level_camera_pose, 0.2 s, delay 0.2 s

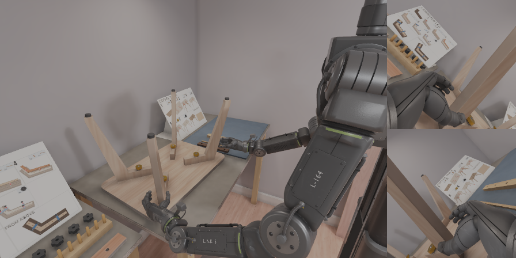R 140 504 981, -94 0 -34, -34 0 94, 49, tips 13 8 105, 18 70 105, 4 70 105, -10 71 102, -23 73 92. L -131 502 589, -2 0 100, 100 0 2, 50, tips 13 -8 105, 17 -70 106, 3 -71 105, -11 -71 103, -23 -73 92. Base. Camera 605, 0 39 92, 100 1 0
R535626495406500466466500594049t500500500i500500500m500500500r500500500l500500500 L467625397498500600600500502050t500500500i500500500m500500500r500500500l500500500 B500500500

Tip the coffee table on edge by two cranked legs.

R524626491406500466466500594049 L467626410498500600600500502050
